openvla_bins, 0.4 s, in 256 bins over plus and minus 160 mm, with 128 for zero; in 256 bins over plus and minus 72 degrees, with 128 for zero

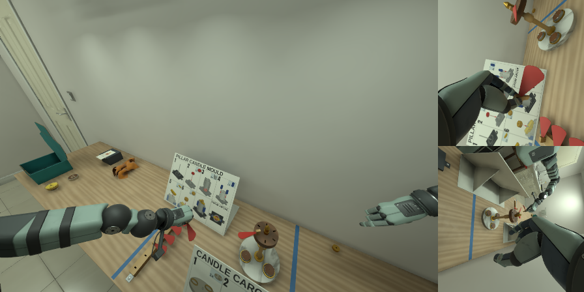R 466 231 443, -8 61 79, -98 10 -17, 33, tips 13 7 104, 13 71 105, 5 36 62, -9 34 55. L -125 295 573, -2 61 79, -86 39 -32, 0, tips 13 -29 104, 14 -43 105, 6 -38 53, -8 -35 48. Base. Camera 747, 0 -86 -51

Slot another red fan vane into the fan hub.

128 128 128 128 128 128 107 128 128 128 128 128 128 128 128 128 128 128 128 201 95 97 127 155 145 0 128 128 128 128 128 128 128 128 128 128 127 127 128 128 128
